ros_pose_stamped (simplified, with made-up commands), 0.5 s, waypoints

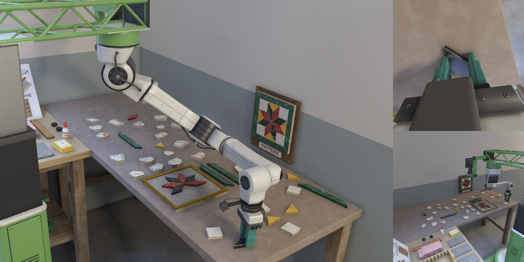R 458 -533 18, 0 1 -100, -45 -89 -1, 34. Base. Camera -487 -1238 897, 64 66 -40, 73 -68 5
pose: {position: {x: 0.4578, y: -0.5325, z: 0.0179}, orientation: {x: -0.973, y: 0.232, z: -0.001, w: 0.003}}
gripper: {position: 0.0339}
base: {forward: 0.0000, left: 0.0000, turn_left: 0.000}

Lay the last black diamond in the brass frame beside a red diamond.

pose: {position: {x: 0.4585, y: -0.5306, z: 0.0389}, orientation: {x: -0.973, y: 0.232, z: -0.001, w: 0.003}}
gripper: {position: 0.0001}
base: {forward: 0.0003, left: -0.0002, turn_left: 0.000}
